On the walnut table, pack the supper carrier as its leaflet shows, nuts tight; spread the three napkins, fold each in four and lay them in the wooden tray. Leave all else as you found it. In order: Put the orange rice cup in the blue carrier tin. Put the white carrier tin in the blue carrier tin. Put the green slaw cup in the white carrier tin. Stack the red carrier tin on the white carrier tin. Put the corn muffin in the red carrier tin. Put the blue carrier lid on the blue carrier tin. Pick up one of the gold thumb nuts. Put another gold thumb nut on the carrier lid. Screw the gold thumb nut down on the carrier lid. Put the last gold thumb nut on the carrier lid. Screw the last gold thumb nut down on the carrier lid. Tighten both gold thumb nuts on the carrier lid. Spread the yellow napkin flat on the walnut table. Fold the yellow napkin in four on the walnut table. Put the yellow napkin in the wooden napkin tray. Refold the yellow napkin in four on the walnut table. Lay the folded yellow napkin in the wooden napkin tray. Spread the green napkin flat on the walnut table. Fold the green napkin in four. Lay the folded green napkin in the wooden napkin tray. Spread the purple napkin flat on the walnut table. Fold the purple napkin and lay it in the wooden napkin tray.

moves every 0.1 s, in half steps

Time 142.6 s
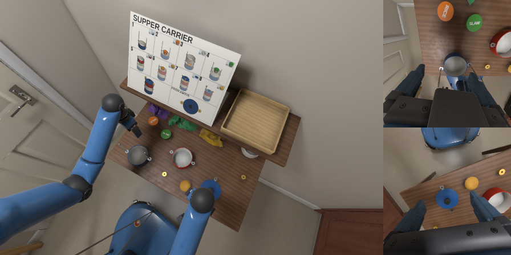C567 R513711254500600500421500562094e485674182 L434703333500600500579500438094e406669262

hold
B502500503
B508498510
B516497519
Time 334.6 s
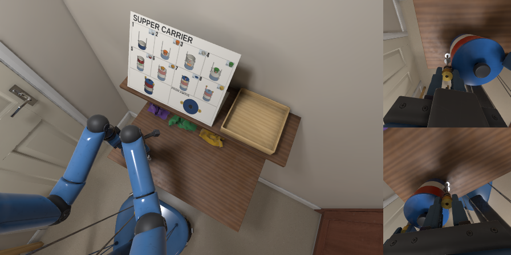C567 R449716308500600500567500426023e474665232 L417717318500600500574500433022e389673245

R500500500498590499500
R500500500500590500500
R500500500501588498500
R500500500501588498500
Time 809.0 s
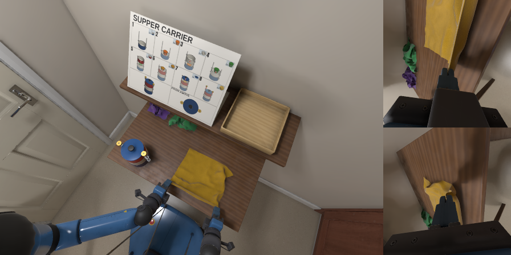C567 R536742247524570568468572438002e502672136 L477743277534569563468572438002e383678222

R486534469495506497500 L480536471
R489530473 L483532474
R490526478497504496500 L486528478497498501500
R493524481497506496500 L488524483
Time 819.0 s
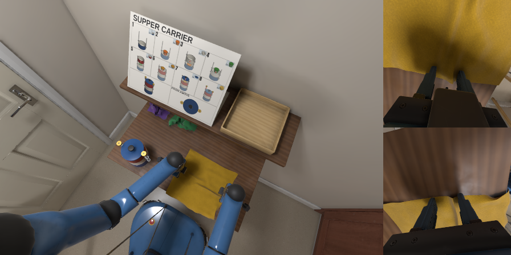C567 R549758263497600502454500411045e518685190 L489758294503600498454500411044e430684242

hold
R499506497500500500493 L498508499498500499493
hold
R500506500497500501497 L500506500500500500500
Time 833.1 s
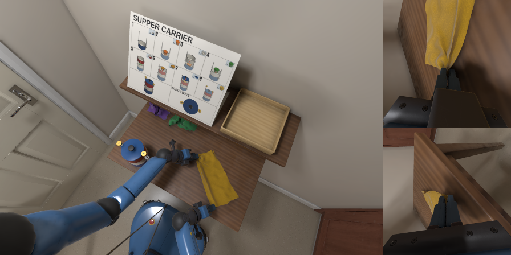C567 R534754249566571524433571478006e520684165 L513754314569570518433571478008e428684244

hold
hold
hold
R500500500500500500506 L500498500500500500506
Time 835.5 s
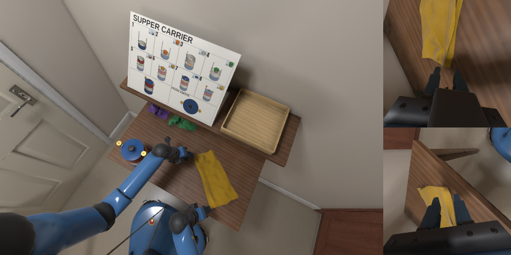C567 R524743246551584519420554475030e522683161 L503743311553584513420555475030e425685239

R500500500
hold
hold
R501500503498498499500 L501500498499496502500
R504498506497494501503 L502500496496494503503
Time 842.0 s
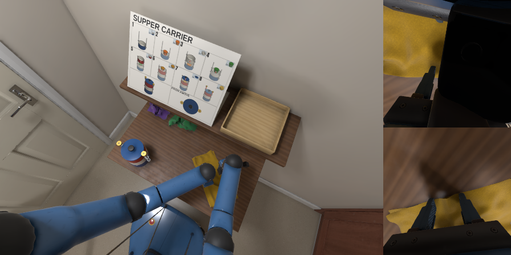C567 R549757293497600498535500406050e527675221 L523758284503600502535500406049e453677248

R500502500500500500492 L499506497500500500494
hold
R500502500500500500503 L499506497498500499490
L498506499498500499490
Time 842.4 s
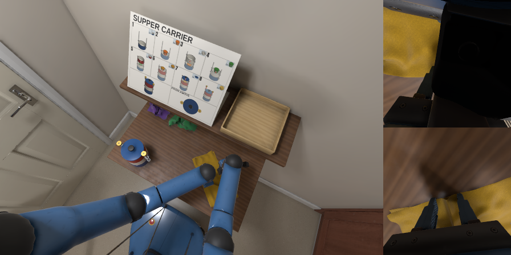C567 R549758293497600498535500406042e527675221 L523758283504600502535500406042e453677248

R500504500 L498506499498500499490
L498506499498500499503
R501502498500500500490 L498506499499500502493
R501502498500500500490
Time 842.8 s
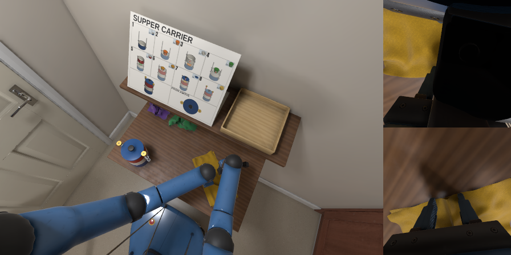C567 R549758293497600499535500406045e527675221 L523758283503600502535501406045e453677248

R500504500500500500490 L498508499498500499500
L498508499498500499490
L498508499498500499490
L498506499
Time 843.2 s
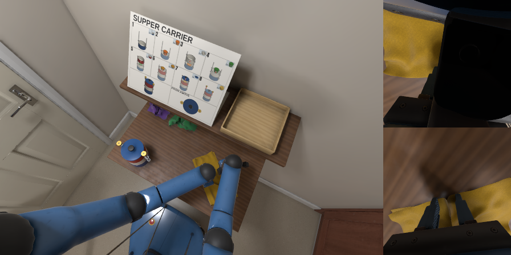C567 R549758293497600499535500406035e527675221 L523758284504600502535500406035e453677248

R500504500500500500492 L498506499498500499492
L499508497
hold
hold
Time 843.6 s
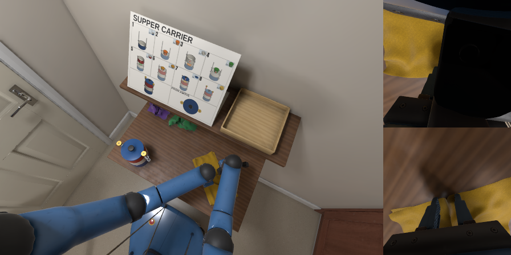C567 R548758293497600499535500406028e527675221 L523758284504600502535500406035e453677248

R500504500499500502500
hold
hold
hold
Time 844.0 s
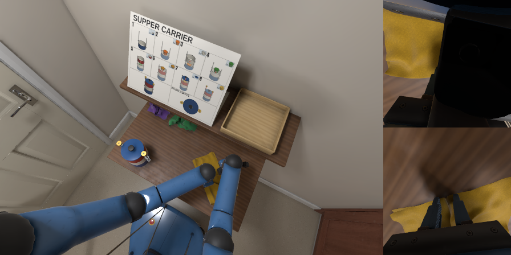C567 R548758293497600499535500406027e527675221 L523758284504600502535500406028e453677248

R500506500500500500492 L499506497497498501492
hold
L498508499
L498508499
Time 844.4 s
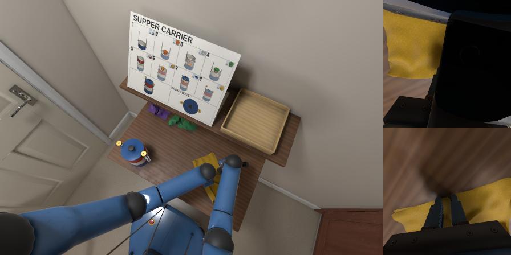C567 R548758293497600499535500406020e527675221 L523758284503600501535500406020e453677248

R501504498
hold
R500506500500500500493 L498508499500500500492
hold
hold
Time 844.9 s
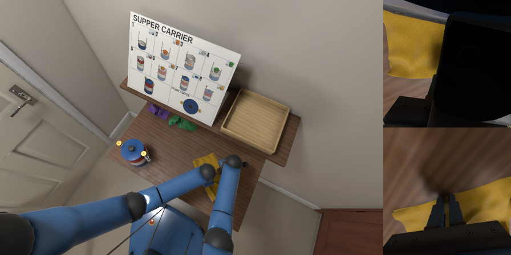C567 R548758293497600499535500406013e527675221 L523758284504600502535500406020e453677248

hold
L499508497498500499504
R501504498
R501504498499500502493 L496508498497500501495
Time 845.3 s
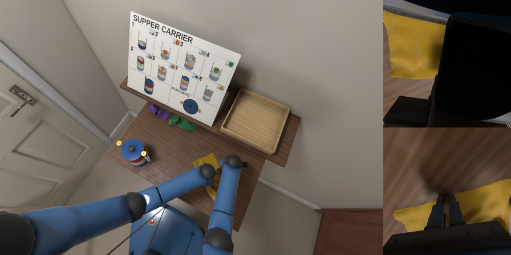C567 R548758293497600499535500406013e527676221 L524758284504600502535500406013e453677248

R500504500499500502493
R500506500500500500493
hold
R501504498498500499497
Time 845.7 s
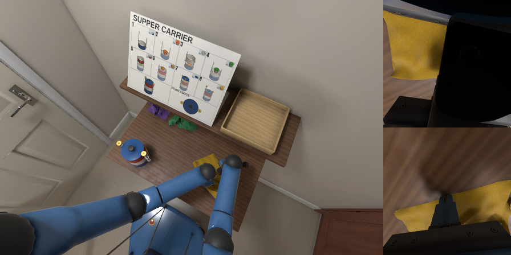C567 R548758293497600499535500406003e527676221 L524758284504600501535500406007e453677248

R501504498497500501505
hold
R503506499500500500500 L496510498500500500505
hold
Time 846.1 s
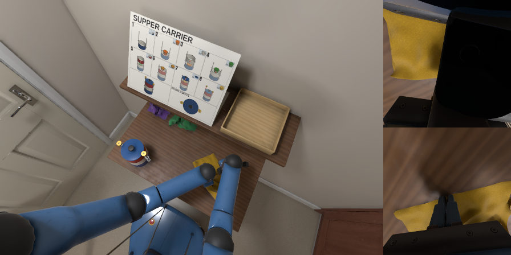C567 R548758293497600498535500406007e527675221 L524758284504600502535500406007e453677248

L496508498
R500504500500500500495 L498508499499500502495
L498508499499500502494
L498508499498500499494
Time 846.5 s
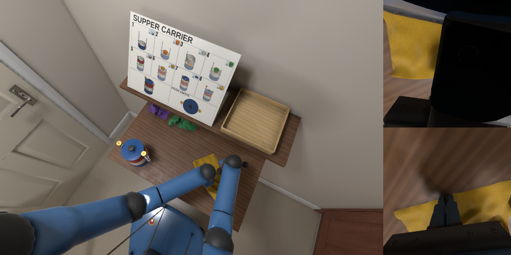C567 R548758293497600499535500406003e527675221 L524758283504600502535500406011e453677248

R501506498 L498508499498500499494
hold
hold
L496510500
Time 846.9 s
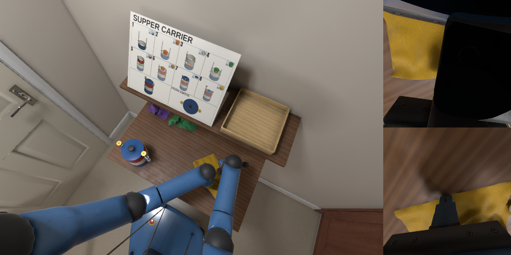C567 R548758293497600499535500406002e527675221 L524758283504600501535500406004e453677248

hold
R500504500
hold
L496508498
R503506499
hold
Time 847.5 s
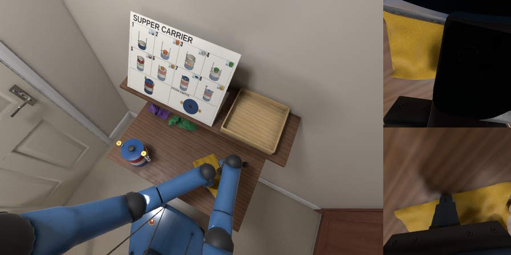C567 R548758293497600499535500406002e527675221 L524758283504600501535500406004e453677248

L496510500
R500504500
hold
L496508500
hold
R501506498
hold
L496510498
hold
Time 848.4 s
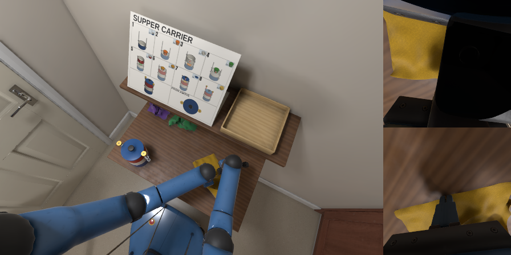C567 R548758293497600499535500406002e527676221 L524758283504600501535500406004e453677248

R502508501 L496508500
hold
hold
R501506498 L496510498
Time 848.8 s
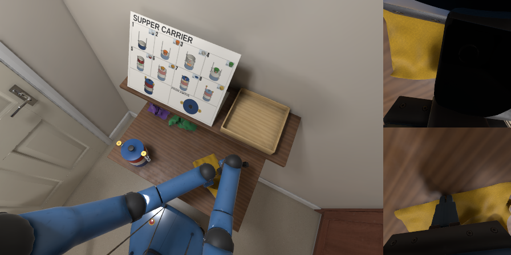C567 R548758293497600499535500406002e527675221 L524758283504600501535500406003e453677248

hold
hold
L496508500
hold
hold
hold
hold
hold
L496510498
hold
L496508500
hold
hold
hold
hold
hold
L496510498
hold
hold
L496508500
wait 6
L496510498
hold
hold
hold
R502504501 L496508500
R502502501 L496504500
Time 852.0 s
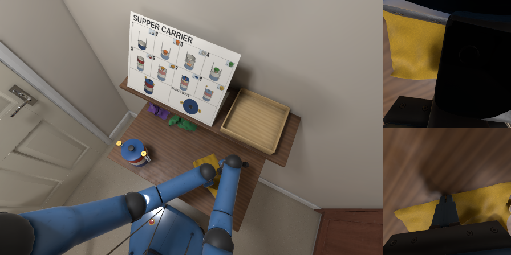C567 R548758293497600499535500406002e527675221 L524758283504600501535500406003e453677248

R500498500 L496500498
R501494498 L496496498
R502490501 L498490499
R502486501 L498486499500502500500
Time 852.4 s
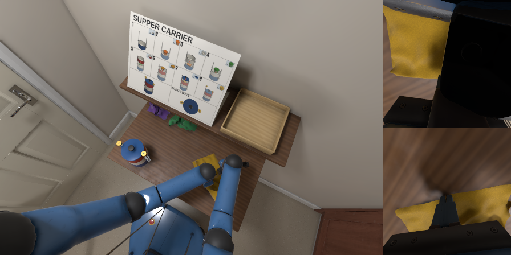C567 R549757293497600498535500406002e527676220 L523757283504600501535499406003e452677248

R500484500 L498484499
R500486500 L498484499
R502484501500502500500 L498484499502500501500
R502482496502504501500 L498484499502502501500
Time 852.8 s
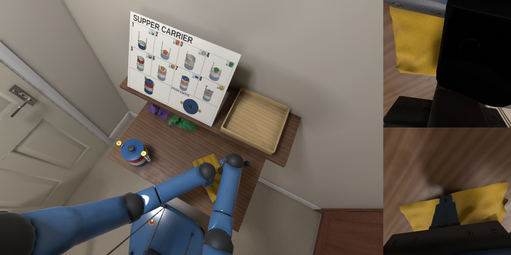C567 R549753293497600499534500406002e527676219 L523753283504600501534500406003e451678247

R503478495504506502500 L500480500504506502500
R503476493505508503500 L500474500507508503500
R504470491510512502500 L500468500509510504500
R506466487510514502500 L502466501510514502500
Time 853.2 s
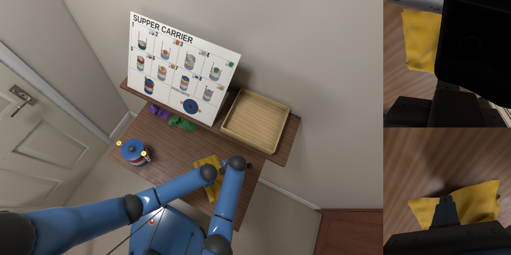C567 R549747291495600504528505404002e526679214 L523747283502600506529505404003e450678246

R506464487510514502500 L502466501512516503500
R505466489512514503500 L500466500512514503500
R503468488512514503500 L502466501510514502500
R505466489511514501500 L502466501510514502500
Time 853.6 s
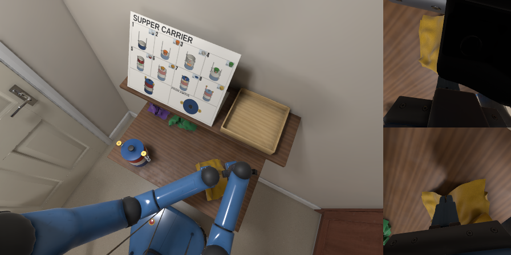C567 R551740289494599513517514402002e525681207 L524740284502599514517513402003e449679244

R506466487511514501500 L502466501512514503500
R504466486511514501500 L502466501513514501500
R503466488511514501500 L502466501511514501500
R503466488511514501500 L504466502511514501500
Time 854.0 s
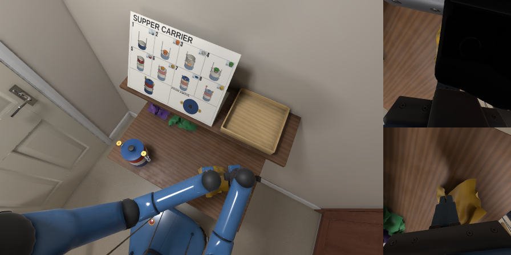C567 R552732286495598522507522403002e523683200 L524732284503597522507522403003e448680242

R503466488511514501500 L504464502513514501500
R503466488513514501500 L502464501513514501500
R503466488511514501500 L502466501512514499500
R503466488512514499500 L504468502512514499500
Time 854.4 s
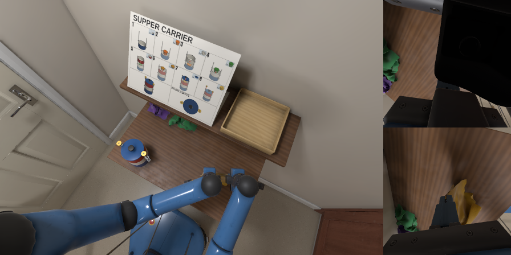C567 R552724283498595531496530405002e520684194 L525724284505595531496531405003e447680241

R502470490510514498500 L504470502509512500500
R502474492509512500500 L502474501509510500500
R503482495 L502482501506508501500
R502490496503504499500 L500490500
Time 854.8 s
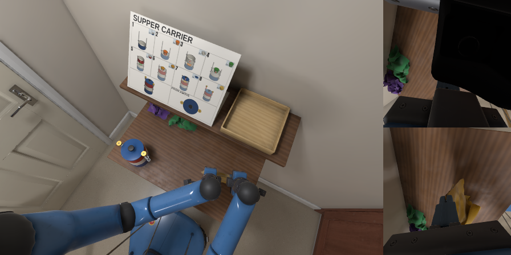C567 R553719281501593536489536407002e519685190 L525719284508593536489537408003e446681240

hold
hold
hold
L500500500
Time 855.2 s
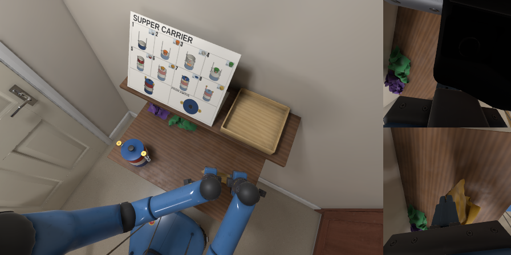C567 R553718281502593537488537408002e519685190 L526718284508593536488537408003e446681240

hold
hold
hold
hold
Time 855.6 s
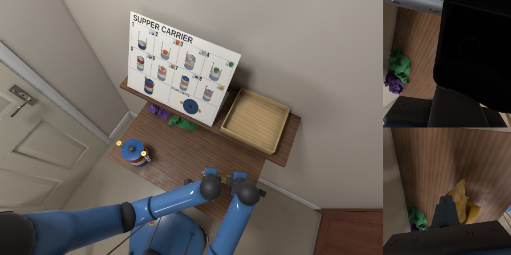C567 R553718281502593537488537408002e519685190 L526718284508593536488537408003e446680240

hold
hold
hold
hold
R500496500 L500496500
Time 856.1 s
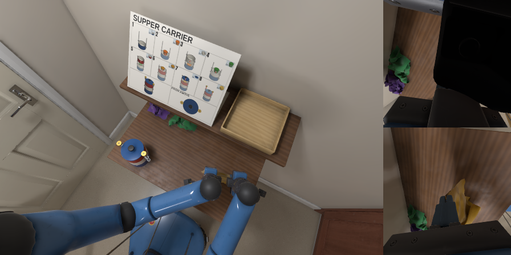C567 R553718281502593537488537408002e519685190 L526718284508593536488537408003e446680240

R500482500e500484500 L500482500e498486499
R500466500e500466500 L500466500e496468498
R500456500e500458500 L498456499e498458499
R501454498e500458500 L498456499e498460499
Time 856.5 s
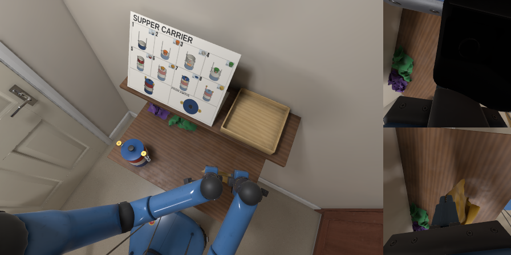C567 R553712281502593537488537408002e519679190 L526712285508593536488537408003e447675240

R500460500e500460500 L500460500e498460499
R500474500e499466497 L500472500e496466498
hold
hold
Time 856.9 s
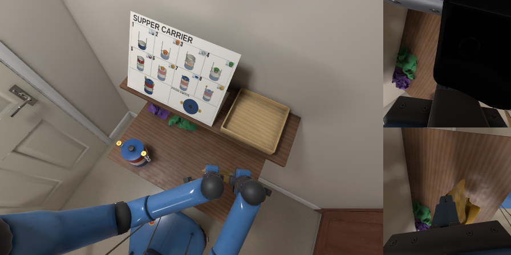C567 R553706281502593537488537408002e519672190 L526706284508593536488537408003e446668240

hold
hold
hold
hold
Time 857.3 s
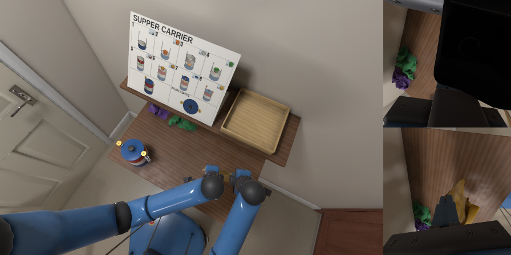C567 R553706281502593537488537408002e519672190 L526706285508593536488537408003e446668240

hold
hold
L500500500501500498505
hold
